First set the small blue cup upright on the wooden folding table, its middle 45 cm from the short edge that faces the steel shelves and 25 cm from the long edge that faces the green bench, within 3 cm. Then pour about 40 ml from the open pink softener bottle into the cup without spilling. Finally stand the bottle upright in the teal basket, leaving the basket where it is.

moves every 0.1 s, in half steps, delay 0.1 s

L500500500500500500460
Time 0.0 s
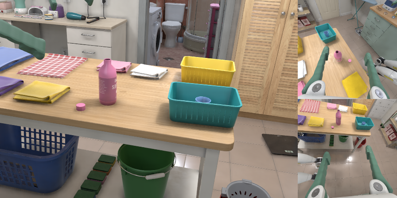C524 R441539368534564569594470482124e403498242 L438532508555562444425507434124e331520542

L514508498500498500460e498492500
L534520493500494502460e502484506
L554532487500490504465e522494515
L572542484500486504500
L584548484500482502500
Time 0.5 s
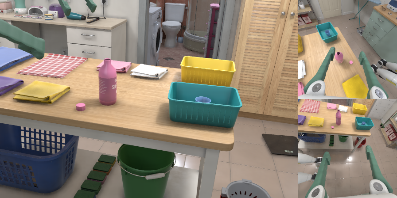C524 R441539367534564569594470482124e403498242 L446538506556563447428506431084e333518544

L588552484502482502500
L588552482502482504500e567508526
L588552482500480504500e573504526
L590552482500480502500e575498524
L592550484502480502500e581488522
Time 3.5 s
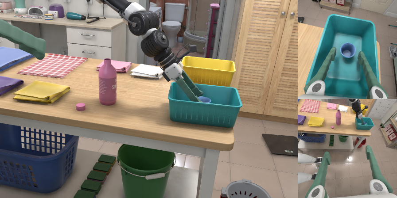C524 R441539368534564569594470482124e403498242 L552608485566574488483500402078e444512531

L522524496
L512514498
hold
L500500502
hold
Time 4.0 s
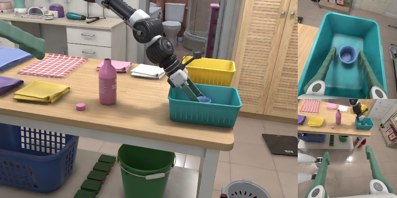C524 R441539367534564569594470482124e403498242 L556613484567573488483499402078e448515527

hold
hold
L500500500502500500468
hold
L500500498500500500500
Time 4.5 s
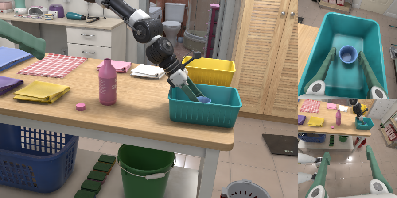C524 R441539368534564569594470482124e403498242 L556612484567574488483500402076e448515527

L500500500
hold
hold
L500490500
L500474500500500500496
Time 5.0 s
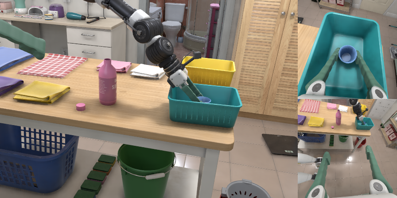C524 R441539368534564569594470482124e403498242 L556612484567574488483500402048e448515527

L500464500
L500466500
L500476498
hold
hold
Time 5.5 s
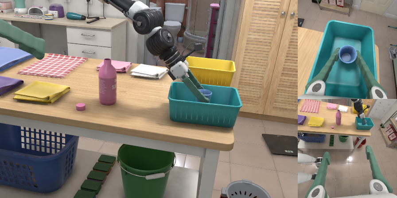C524 R441539368534564569594470482124e403498242 L556605484567573488483500402048e447512529

hold
hold
L500472500
L500444502e492472508
L492420506
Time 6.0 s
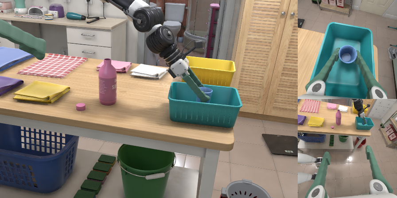C524 R441539368534564569594470482124e403498242 L556601484567573488483500401048e446512530

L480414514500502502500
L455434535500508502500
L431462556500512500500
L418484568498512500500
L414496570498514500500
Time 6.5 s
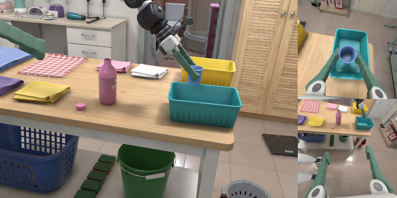C524 R441539367534564569594470482124e403498241 L545585493566573485477500403048e433505540

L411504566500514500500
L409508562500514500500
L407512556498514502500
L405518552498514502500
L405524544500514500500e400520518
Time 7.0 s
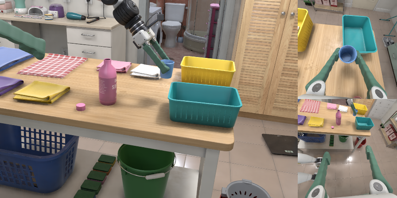C524 R441539368534564569594470482124e403498241 L520587510563573476465499406048e405510553

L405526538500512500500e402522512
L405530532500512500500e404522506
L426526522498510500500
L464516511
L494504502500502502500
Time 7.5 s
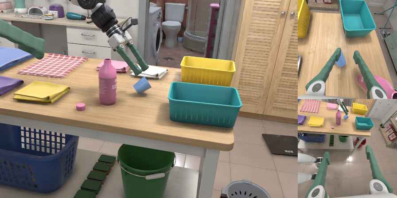C524 R440539368534564569594470482124e403498241 L497593519561573470456499410045e380514556

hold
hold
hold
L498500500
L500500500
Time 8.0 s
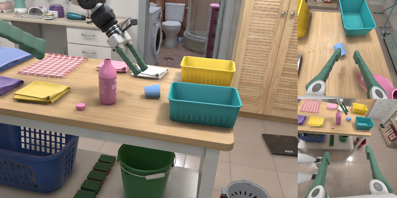C524 R441539368534564569594470482124e403498242 L497593519561573470456499410045e379514556

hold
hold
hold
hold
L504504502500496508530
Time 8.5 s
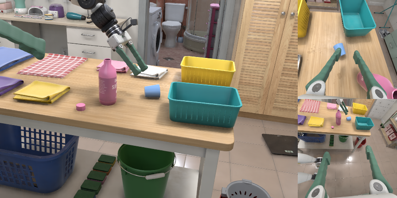C524 R441539368534564569594470482124e403498242 L497593519561573470456499410045e379514556

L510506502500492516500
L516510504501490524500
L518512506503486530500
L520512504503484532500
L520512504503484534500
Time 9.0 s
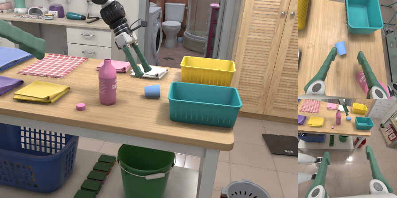C524 R441539368534564569594470482124e403498242 L501596520548584475465492407075e391512556

L520512506505484534500
L520512506505484534500
L518512506507482532500
L518512506509482532500
L518512506509482532500
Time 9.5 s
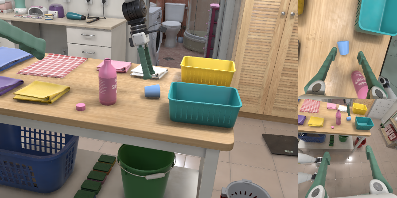C524 R441539368534564569594470482124e403498242 L506599521524596484483488402075e416508549

L520510504509482532500
L520512504511482532500e602482432
L518512504513482530500e602476424
L518510506513482528500e592484416
L514512504511486524500e582490416
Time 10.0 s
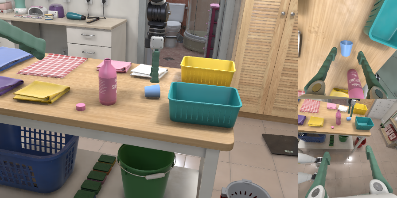C524 R441538368534564569594470482124e403498242 L511602523497600494503494400075e442503533

L508518504508490516500e557500439
L506518502506494510500e537506455
L500516504
hold
L498500500
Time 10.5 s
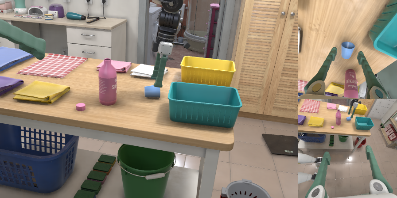C524 R441539367534564569594470482124e403498242 L513606523486599498511500401075e456504518

hold
L500500500
L500504500
L494522500
L490540500502500500500
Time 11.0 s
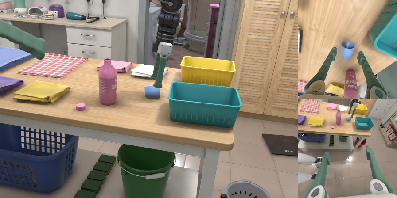C524 R441539368534564569594470482124e403498242 L513606523486599498510500401075e456504518

L488548500
L492546498
L494540500
L496534500
L498520500
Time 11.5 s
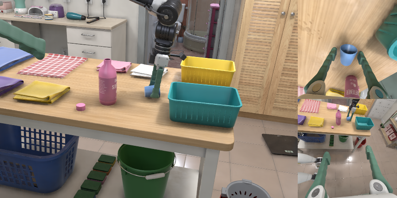C524 R441539368534564569594470482124e403498242 L510618523486599499510501401075e456509519

hold
L500500500
hold
L500500500500500500470
hold
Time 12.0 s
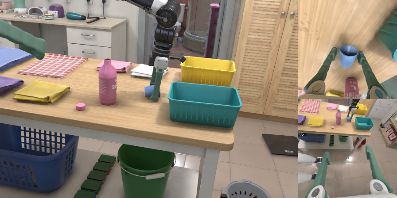C524 R441539368534564569594470482124e403498242 L510620523486599499510501401075e456511519

hold
hold
hold
L500500498500500500493
hold
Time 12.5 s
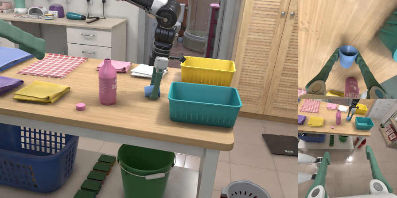C524 R441539368534564569594470482124e403498242 L510620523486599499510501401048e456511519

L500500500
L500496502
L500480500
L500462500
L500458500
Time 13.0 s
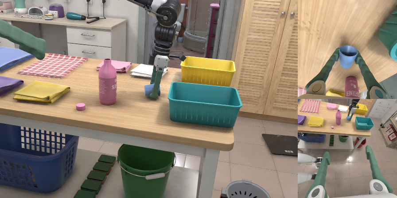C524 R441539368534564569594470482124e403498242 L510617523486599499510501401048e455510520

L498466500
L500480500
hold
hold
hold
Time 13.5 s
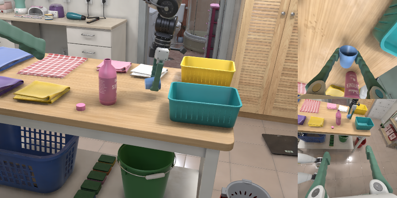C524 R441539368534564569594470482124e403498242 L510611523486599499510501401048e454506521

L494492500496504494500
L488484500494506484500
L484484500489508476500
L480488500487510472500
L478494501485512468500
